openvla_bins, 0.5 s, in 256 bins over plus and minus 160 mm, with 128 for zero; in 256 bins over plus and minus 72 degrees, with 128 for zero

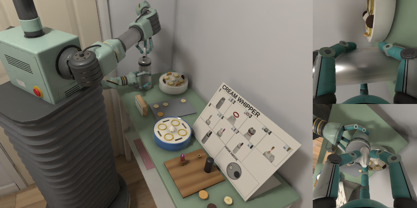R -70 -326 1315, -1 79 62, 88 -28 37, 23, tips 0 -19 146, 17 10 146, -17 10 146. L -56 -175 1383, 87 -21 44, 16 98 15, 77, tips 0 42 145, 30 -12 144, -55 -36 146. Base. Camera 813, 1 -78 -62

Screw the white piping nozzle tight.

128 128 128 127 190 177 5 128 137 124 118 123 123 138 122 123 128 128 128 128 128 128 113 128 128 128 128 128 128 128 128 128 128 128 128
